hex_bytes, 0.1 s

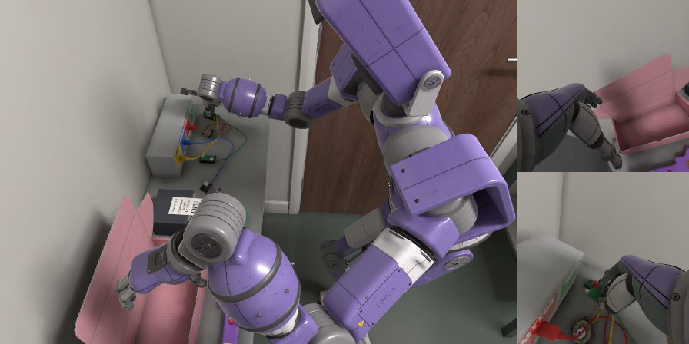R -195 919 1057, -16 99 1, 13 1 99, 7, tips 15 34 124, 24 57 125, 6 53 125, -10 42 57. L -169 618 264, 0 100 0, 99 0 11, 96, tips 15 12 123, 21 -106 124, 4 -106 125, -13 -107 122. Base. Camera 987, -1 77 64, 100 2 0

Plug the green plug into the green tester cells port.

808804809800800800FFF800800800800800800800800800800800800800800800800800800000800800800800800800800800800800800800800800800
